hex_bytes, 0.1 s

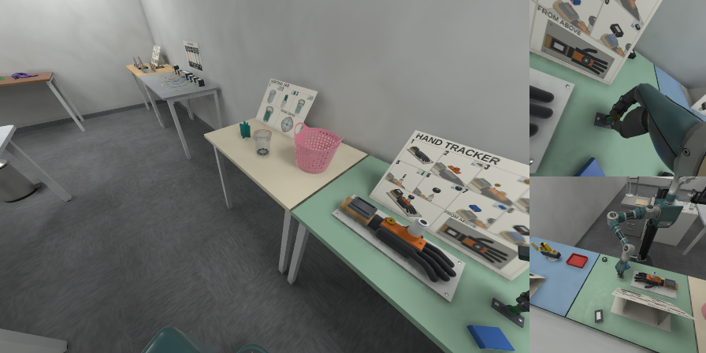R 620 508 115, -1 100 1, 92 0 40, 4, tips 16 36 124, 23 51 125, 6 58 125, -10 40 60, -21 40 55. Base. Camera 1348, 0 66 75, 100 0 0

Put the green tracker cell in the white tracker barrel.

85E7D2766800800800FFF8008008008008008008008008008018067EF800800800800800800
